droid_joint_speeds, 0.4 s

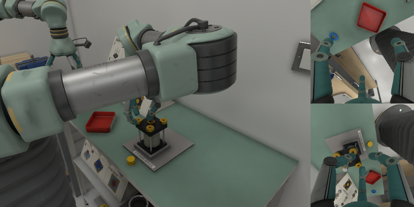R joints 97 32 -98 111 -117 101 97, 451 -115 183, 0 0 -100, -66 75 0, 38, tips 0 -27 147, 23 13 147, -24 14 147. L joints 105 55 -99 122 -115 106 -57, 411 254 223, 0 0 -100, 0 -100 0, 142, tips 0 82 147, 71 -41 147, -71 -41 147. Torso joints 386. Base. Camera 81 -571 566, 60 63 -50, 71 -70 -3

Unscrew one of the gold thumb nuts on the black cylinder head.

[0.06, 0.00, -0.04, -0.19, 0.07, 0.01, -0.36, 0.73, 0.000, 0.000, 0.000, 0.000, 0.000, 0.000, 0.000, 0.000, 0.000, 0.00, 0.00, 0.00, 0.00, 0.00, 0.00, 0.00, 0.00, 0.000, 0.000, 0.000, 0.000, 0.000, 0.000, 0.000, 0.000, 0.000, 0.000, 0.000, 0.000, 0.000]
